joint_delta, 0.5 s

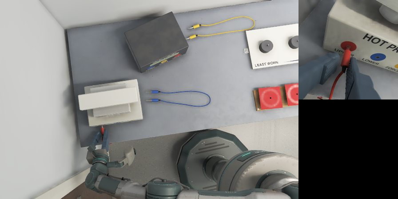R joints -76 91 52 115 -59 125, 377 602 936, 75 -17 -63, -10 -98 15, 18. Torso joints 495. Base. Camera 335 393 2311, 11 -2 -99, -21 -98 -1

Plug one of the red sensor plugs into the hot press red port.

R500501500500499499483 B500500500
